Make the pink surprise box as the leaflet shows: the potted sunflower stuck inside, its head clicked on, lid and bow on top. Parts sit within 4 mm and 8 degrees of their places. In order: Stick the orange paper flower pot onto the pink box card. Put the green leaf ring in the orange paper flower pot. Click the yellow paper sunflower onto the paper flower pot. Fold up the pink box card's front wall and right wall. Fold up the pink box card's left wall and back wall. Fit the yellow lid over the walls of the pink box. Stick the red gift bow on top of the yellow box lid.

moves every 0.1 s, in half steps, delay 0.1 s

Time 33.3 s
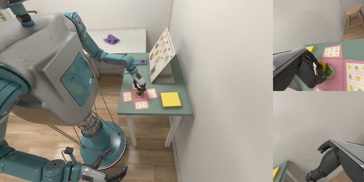C549 R473645279563542565572500430085t515497624i521597625m504597625e355617282 L497669396500600500421500561006t518468606i518440608m506456565e420628451

hold
hold
L500502498t499499499i501506497
L500504498
L500506498
L500508500
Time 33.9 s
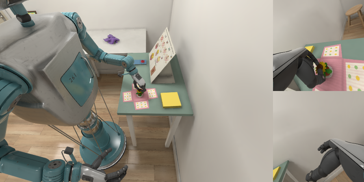C549 R473645279563542565572500430085t515497624i521597625m504597625e355617282 L497671396500600500421500561006t517469607i518439608m506456565e420629451

L500508500
L500508500
L500508500
L500508500
L500506500
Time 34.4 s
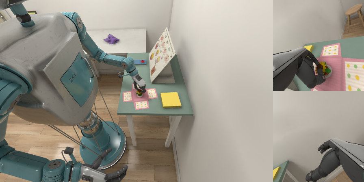C549 R473645279563542565572500430085t515497624i521597625m504597625e355617282 L497673396500600500421500561006t517469607i518439608m506456565e419629451

L500500500
hold
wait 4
L498504500
L498508500
L498512500
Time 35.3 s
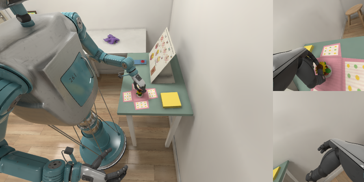C549 R473645279563542565572500430085t515497624i521597625m504597625e355617282 L497673396500600500421500561007t517469607i518439608m506456565e419629451

L498514500
L498516502
L498518502
L498518502
hold
Lt501497499i501506499
hold
L498516500
L498508500
